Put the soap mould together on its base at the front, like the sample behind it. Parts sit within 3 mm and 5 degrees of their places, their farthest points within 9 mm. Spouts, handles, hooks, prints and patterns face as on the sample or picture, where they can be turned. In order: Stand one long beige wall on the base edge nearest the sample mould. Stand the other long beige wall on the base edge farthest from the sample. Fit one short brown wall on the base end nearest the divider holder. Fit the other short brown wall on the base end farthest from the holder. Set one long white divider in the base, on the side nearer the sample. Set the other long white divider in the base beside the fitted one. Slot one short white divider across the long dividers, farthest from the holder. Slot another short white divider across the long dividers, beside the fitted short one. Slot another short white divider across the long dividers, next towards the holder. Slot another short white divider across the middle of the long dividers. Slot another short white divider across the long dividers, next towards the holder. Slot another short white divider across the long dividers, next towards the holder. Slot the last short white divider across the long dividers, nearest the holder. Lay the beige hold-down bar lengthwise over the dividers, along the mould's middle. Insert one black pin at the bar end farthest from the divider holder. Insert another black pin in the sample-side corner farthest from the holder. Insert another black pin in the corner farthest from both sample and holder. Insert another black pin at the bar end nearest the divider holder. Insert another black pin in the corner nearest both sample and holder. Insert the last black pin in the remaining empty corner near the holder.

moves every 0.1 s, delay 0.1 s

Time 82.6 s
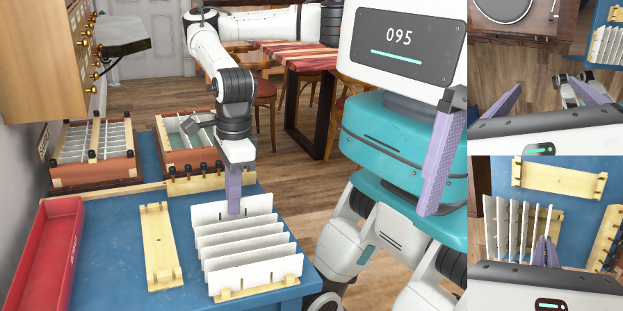C528 R501614404500600500472500596003e482536476 L563562315500600500451500587128e627519284

R493463526e507481530
R489478540e513488544
R487491549
R486498553
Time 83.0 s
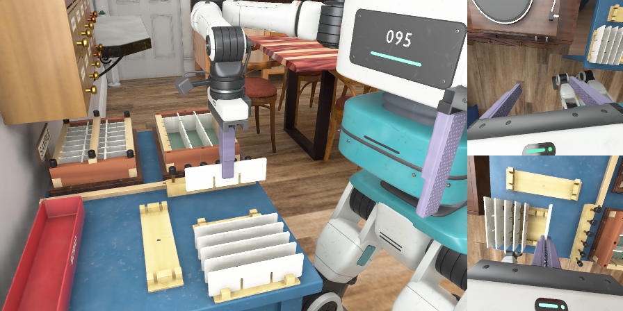C528 R497601417500600500471500596003e485528488 L563562315500600500451500587128e627520284

R485499553
R485501553e533502549
R485501553e537501545
R485500553
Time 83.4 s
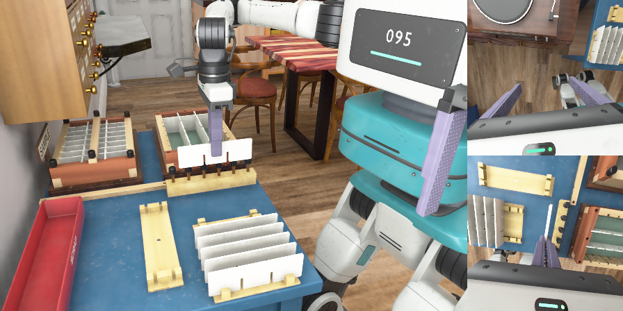C528 R489600440500600500471500596003e497530512 L563561315500600500451500587128e627520284

R485500553
R484500553
R485500553
R485500553
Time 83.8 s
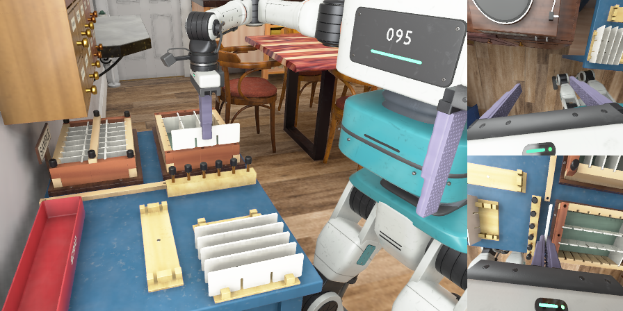C528 R482600463500600500472500596003e514531529 L563562315500600500451500587128e627519284

R485500553
R485500553
R485500553e526504508
R485500552e521505507
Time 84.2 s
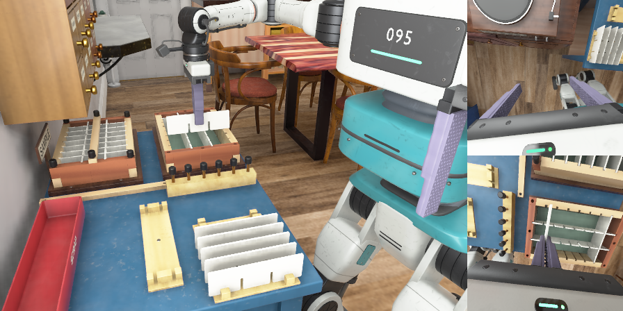C528 R475600486500600500472500596003e529532537 L563562315500600500451500587128e627519284

R485500552
R485501552
R486502550
R488506544
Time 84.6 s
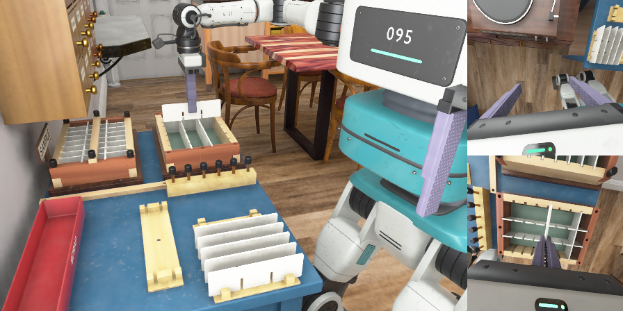C528 R468601509500600499472501596003e536533539 L563562315500600500451500587128e627519284

R490508535
R493510521e501502500
R497510509e498504499
R499506502
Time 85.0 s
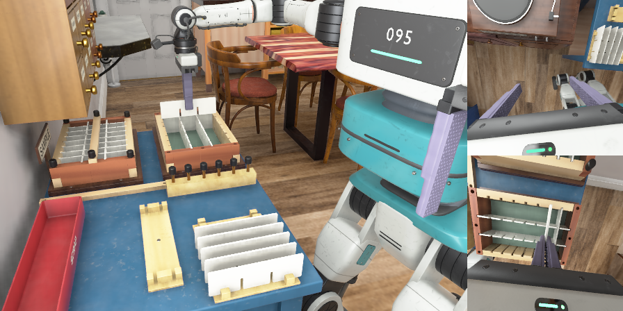C528 R465605522500600500471500596003e537532540 L563562315500600500451500587128e627519284

hold
hold
hold
R500502500
R500504500
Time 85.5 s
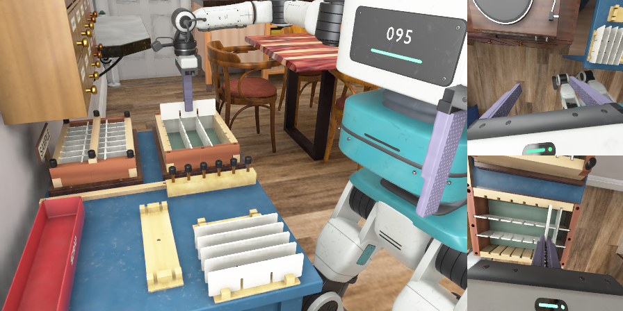C528 R464605522500600500471500596003e537533539 L563562315500600500451500587128e627519284

R500506499
R501507499
R500508500
R500510500
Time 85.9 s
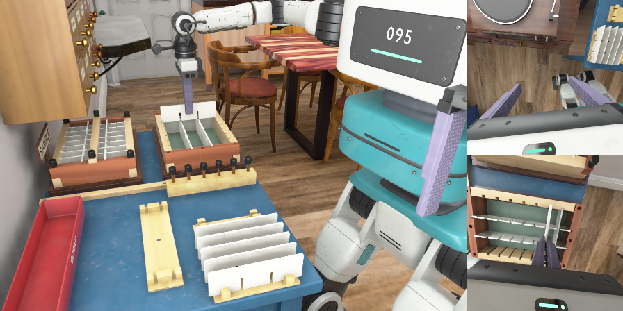C528 R465608521500600500471500596003e537533539 L563562315500600500451500587128e627519284

R500514500
R500519500
R500520500
R500519500
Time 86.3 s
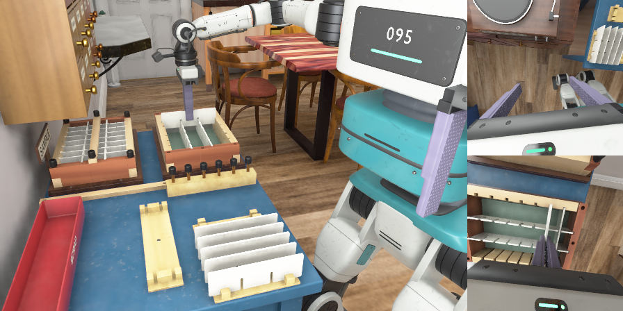C528 R465614522500600500471500596003e536533539 L563562315500600500451500587128e627519284

R500514500
R500509500
R500505500
hold
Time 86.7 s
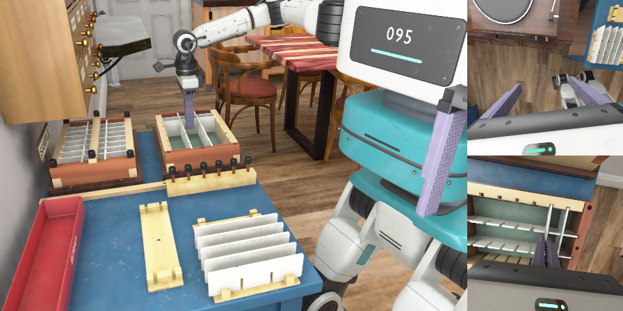C528 R465621522500600500471500596003e535532539 L563562315500600500451500587128e627519284

hold
R500500500
hold
hold
hold
R500500500500500500515
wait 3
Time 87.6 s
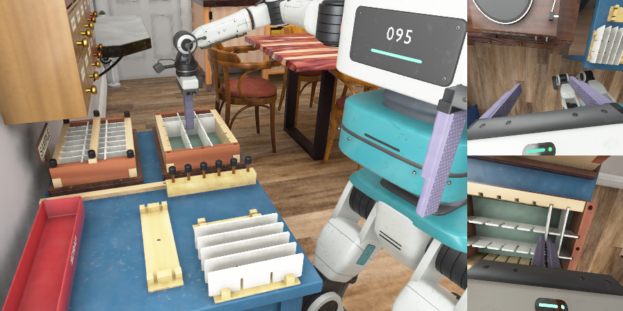C528 R465621521500600500471500596009e535532539 L563562315500600500451500587128e627519284

hold
hold
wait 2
R500490500
R500479500
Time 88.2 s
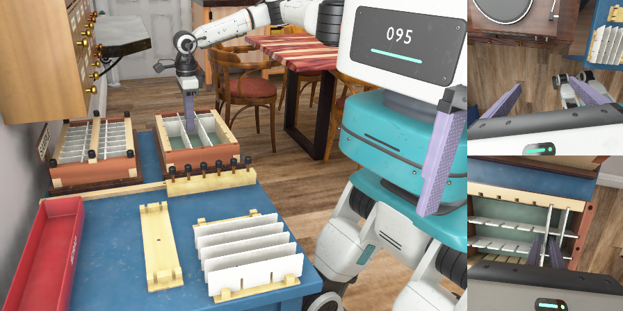C528 R465621521500600500471500596018e535532539 L563562315500600500451500587128e627519284

R501465498
R502458493
R507466477
R511479460e501502500
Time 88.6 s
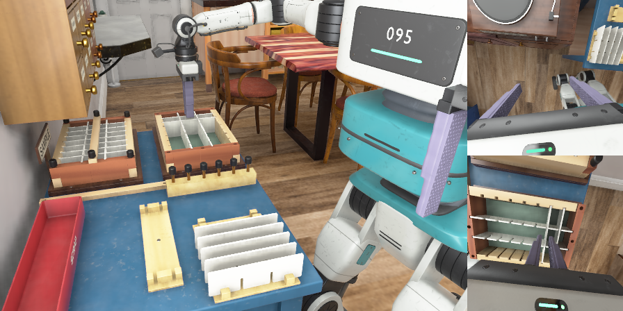C528 R465607520500600500471500596018e537532540 L563562315500600500451500587128e627519284

R514491451e496503499
R514497449e490501497
R514500449e486500496
R514501449
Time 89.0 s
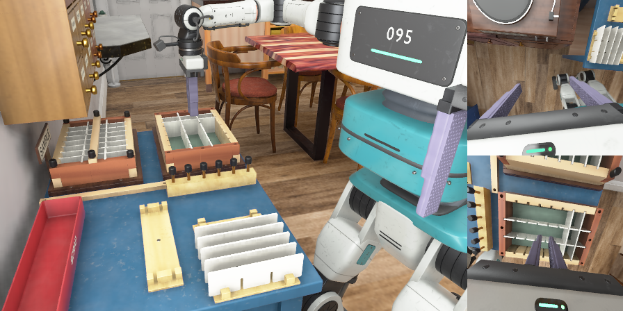C528 R471601501499600501471499596018e536532539 L563562315500600500451500587128e627519284

R514500448
R514500448
R515500449
R514500449
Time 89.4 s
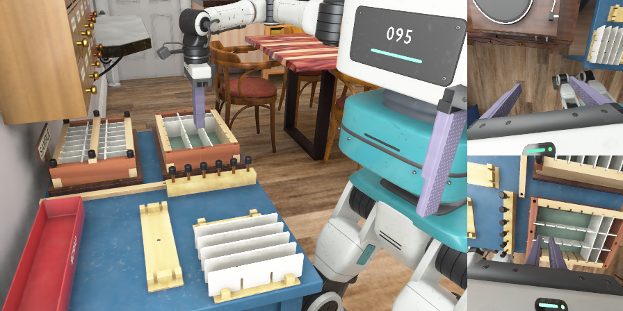C528 R478601479500600501471499596018e526531535 L563562315500600500451500587128e627519284

R514500449
R514500449
R514500449
R514500449e462496467 Le500500500
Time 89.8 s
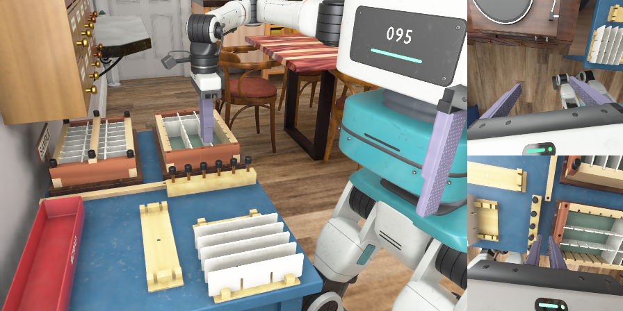C528 R484601457500600501471499596018e511531526 L563562315500600500451500587128e627519284

R515500449
R514500449499500500500
R514500449
R514500449
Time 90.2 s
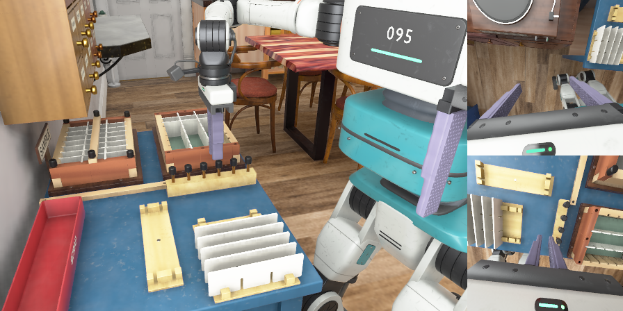C528 R491601435500600501471499596018e495530509 L563562315500600500451500587128e627519284

R514500449e475496450
R514501449
R514505450
R513510454
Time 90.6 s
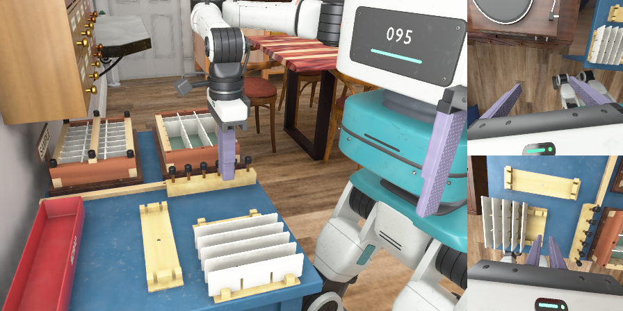C528 R498602412500600501471499596018e484529486 L563562315500600500451500587128e627519284

R509518466
R506523479
R503520490
R501513497
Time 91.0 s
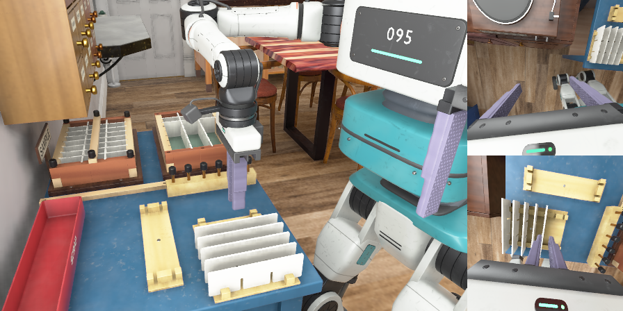C528 R503609397500600501472499596018e481533468 L563562315500600500451500587128e627519284

R500507500
hold
hold
hold
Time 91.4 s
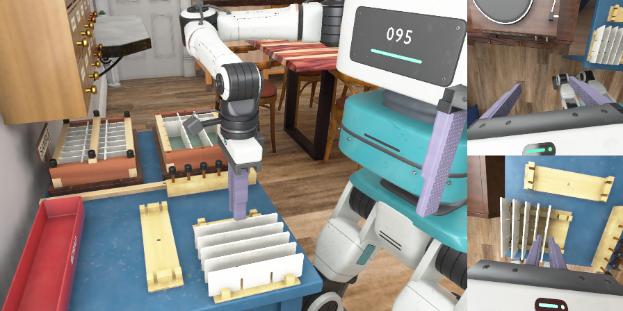C528 R503612396500600500471500596018e481535468 L563562315500600500451500587128e627519284

R499507500
R499516500
R500522500
R500523499
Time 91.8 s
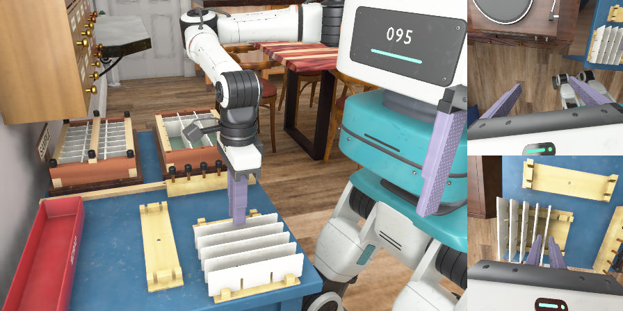C528 R503617397500600500471500596018e481536467 L563562315500600500451500587128e627519284

R500518500e500505499
R500511500
R500505500
hold
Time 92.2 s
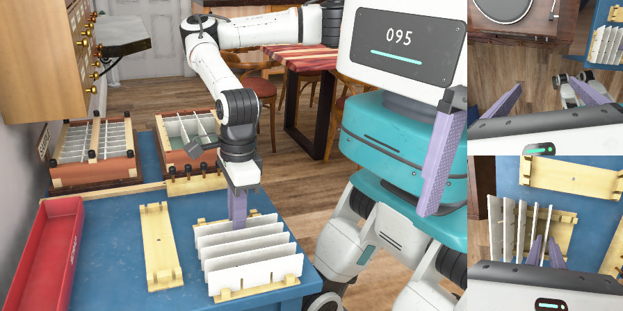C528 R503624396500600500471500596018e481539467 L563562315500600500451500587128e627520284

hold
R500500500500500500482
hold
hold
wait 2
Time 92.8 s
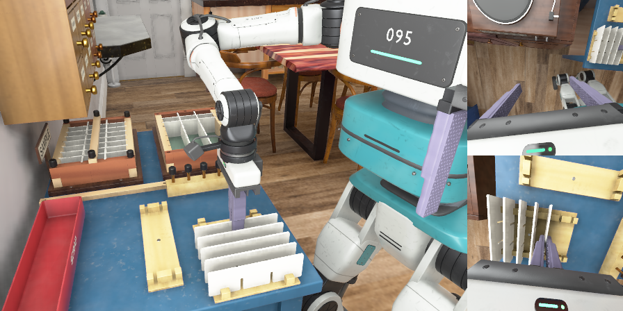C528 R503624396500600500471500596004e481540467 L563562315500600500451500587128e627520284

hold
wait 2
R500492500
R500482500
R500468500
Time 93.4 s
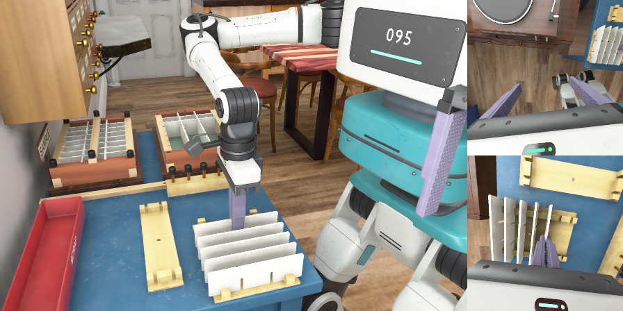C528 R503622396500600500471500596003e481539467 L563562315500600500451500587128e627520284

R500458502
R497456513
R493463526
R489478539
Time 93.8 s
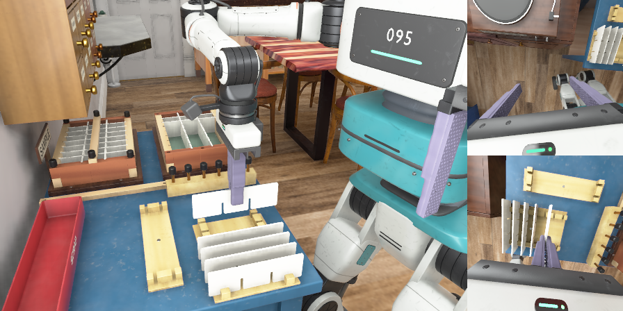C528 R502604400500600500471500596003e481532471 L563562315500600500451500587128e627520284

R486491548
R485498553e518498557
R485500553e524498556 Le500498500
R485501553e528500552
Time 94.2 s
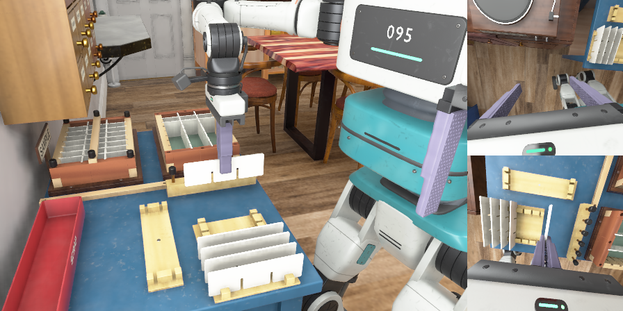C528 R495600421500600499471501596003e486529493 L563561315500600500451500587128e627519284

R485501553e532503549
R485499553
R486500553
R485501553
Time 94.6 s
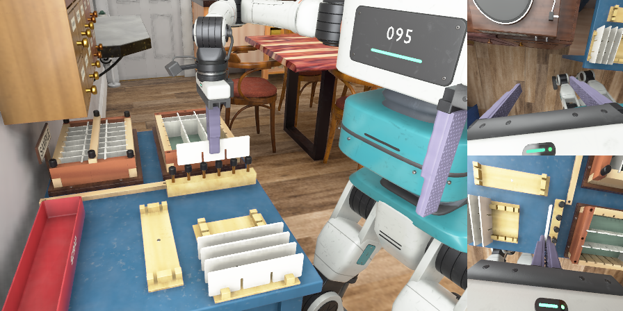C528 R488600444500600499471501596003e500529516 L563562315500600500451500587128e627519284

R485500553
R485500552
R485500552
R485500553
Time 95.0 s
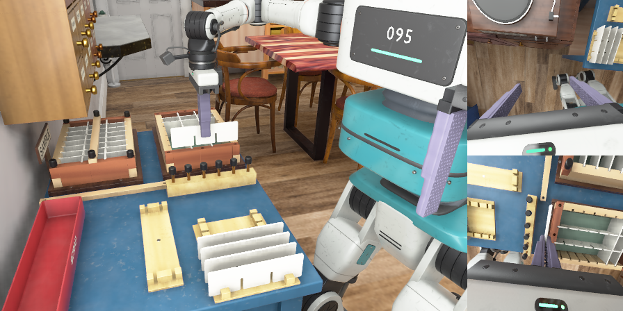C528 R481601467500600499471501596003e517531531 L563562315500600500451500587128e627519284

R485500553e531503513
R485500553e528505510
R485500552e523504508
R485501552e516501505
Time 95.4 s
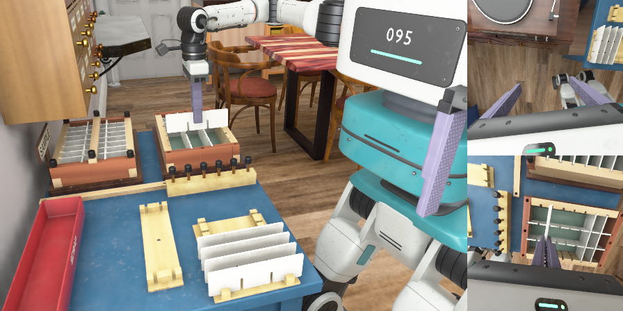C528 R474601490500600499472501596003e531532537 L563562315500600500451500587128e627519284

R486503550e514501504
R488505543
R490508534
R494510520
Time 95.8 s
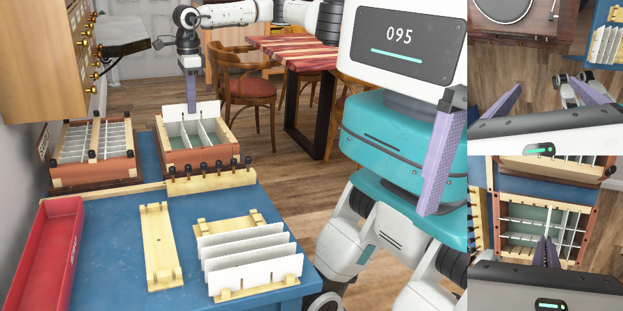C528 R468602510500600499471501596003e537532539 L563562315500600500451500587128e627519284

R498510509
R499506503
hold
hold
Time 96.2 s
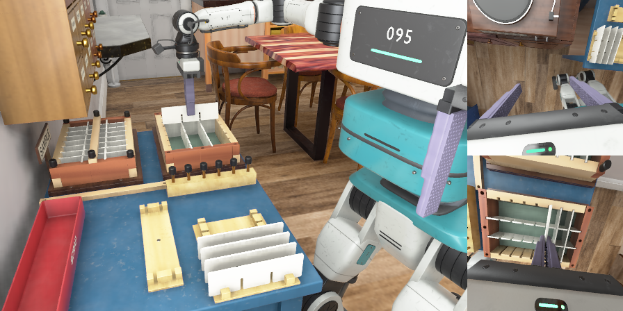C528 R467606514500600500471500596003e537532539 L563562315500600500451500587128e627519284

hold
R500502499
R500505499
R500508499
R500509499
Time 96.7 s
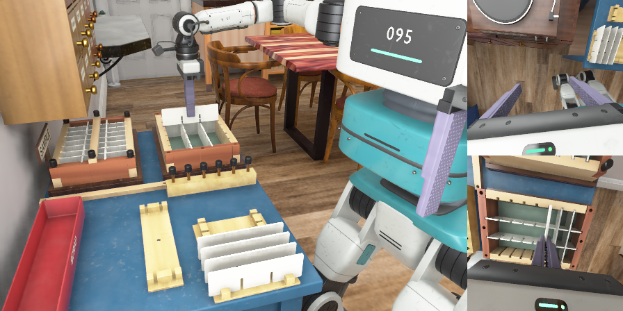C528 R467607513500600500471500596003e537532539 L563562315500600500451500587128e627519284

R500513500
R500518500
R500522500
R500522500
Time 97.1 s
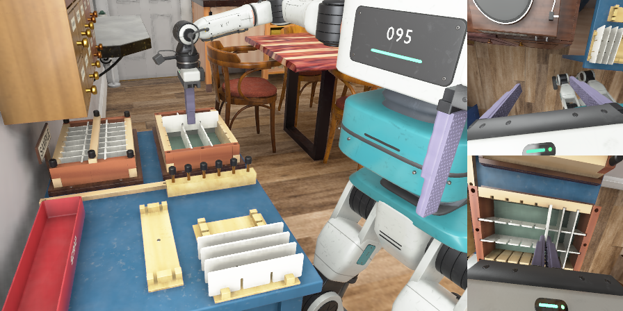C528 R467614513500600500471500596003e536532539 L563562315500600500451500587128e627519284

R500518500
R500512500
R500506500
hold
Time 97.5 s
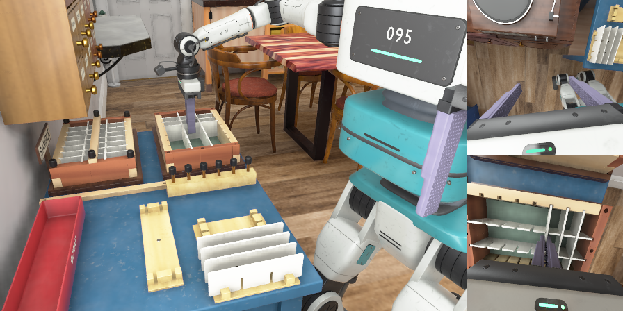C528 R467621513500600500471500596003e534531539 L563562315500600500451500587128e627519284

hold
R500500500
hold
hold
hold
R500500500500500500515
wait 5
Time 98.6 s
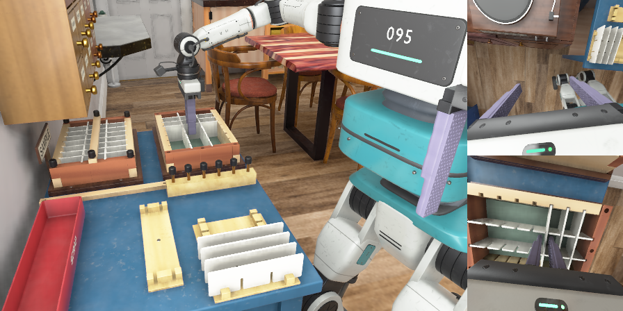C528 R467621513500600500471500596018e534531539 L563562315500600500451500587128e627519284

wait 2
R500491500
R500479500
R501465498
R502458493
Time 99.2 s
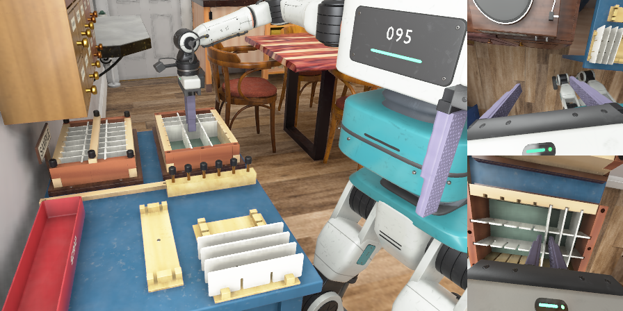C528 R467616513500600500471500596018e535531539 L563562315500600500451500587128e627519284

R507466476
R511479460
R513491452e490502497
R514497450e485502496
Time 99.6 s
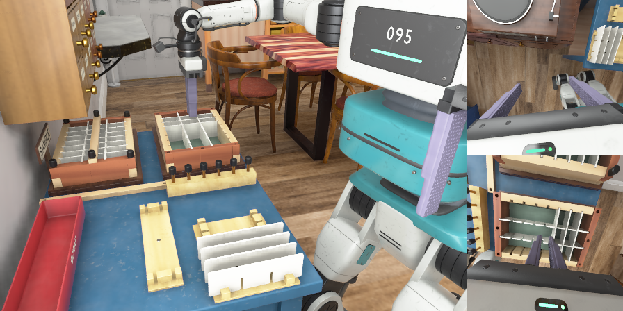C528 R470602504499600500471500596018e536530539 L563562315500600500451500587128e627519284

R514500449e481501494
R514500449
R515500449
R515500449
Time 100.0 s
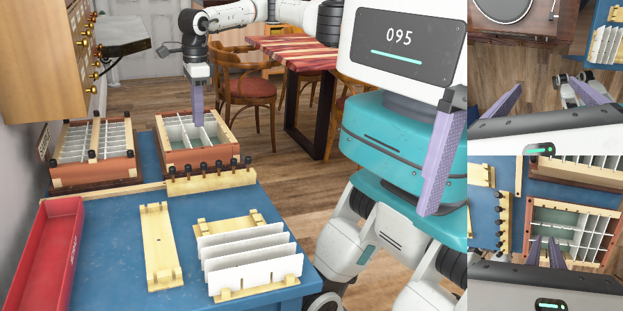C528 R476601482500600501471499596018e528531536 L563562315500600500451500587128e627519284

R514500449
R514500449
R514500449e462499475
R514500449e463496470 Le502498500
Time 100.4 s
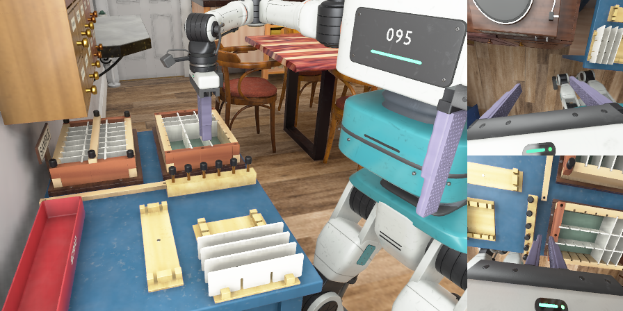C528 R483601460500600501471499596018e514531528 L563562315500600500451500587128e627519284

R514500449
R514500450
R514500450
R514500450
